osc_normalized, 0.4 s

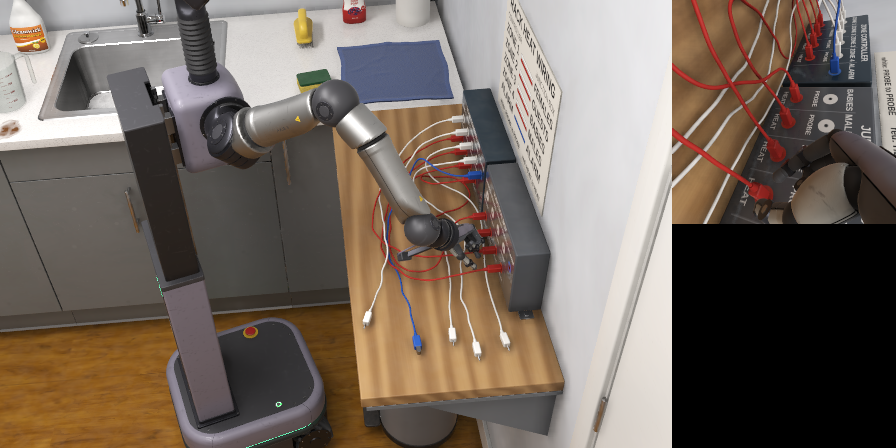R 473 -498 80, 43 -37 -82, 66 75 1, 11, tips 13 23 104, 13 56 106, 5 37 60, -8 34 54. Base. Camera -174 -1566 1328, 23 70 -68, 93 -35 -5

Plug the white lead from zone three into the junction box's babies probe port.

[-0.100, -0.263, -0.025, -0.001, 0.001, -0.559, 0.72, 0.000, 0.000, 0.000, 0.000, 0.000, 0.000, 0.002, -0.001, 0.007, 0.000, 0.000, 0.000, 0.000, 0.000, 0.000]
